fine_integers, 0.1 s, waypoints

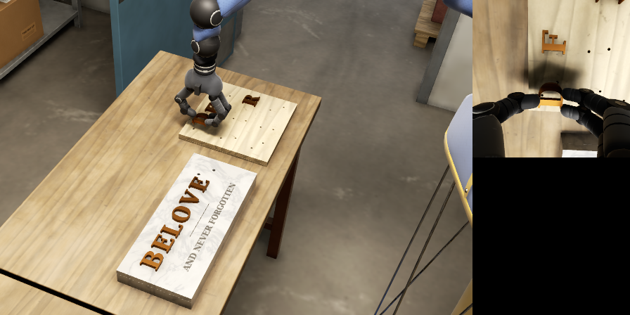R 751 -453 38, 0 0 -100, -94 35 0, 34, tips 0 -30 159, 15 26 160, -15 27 160. Base. Camera 715 916 1182, -4 -73 -69, -100 -2 8
75054,-45251,3814,-17907,25774,21,3400,0,-2999,15924,1517,2594,16034,-1517,2708,16027,0,0,0

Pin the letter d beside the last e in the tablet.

75035,-44745,5815,-18088,25644,-53,1946,0,-2203,15582,1517,1917,15722,-1517,2033,15795,0,21,-1
